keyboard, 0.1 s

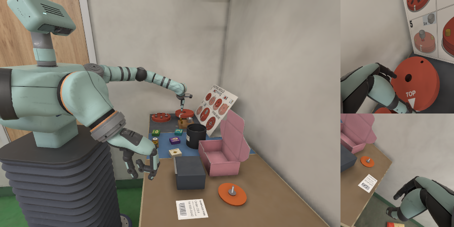R -58 245 270, 0 100 0, 99 0 -11, 11, tips 12 23 104, 13 56 105, 5 37 62. L 96 411 1178, -1 100 -1, -15 -1 -99, 53, tips 13 6 105, 12 -84 105, 5 -37 63. Base. Camera 509, 0 36 93, 100 0 0

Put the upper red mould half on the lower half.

L> d4 r1 s2 x1
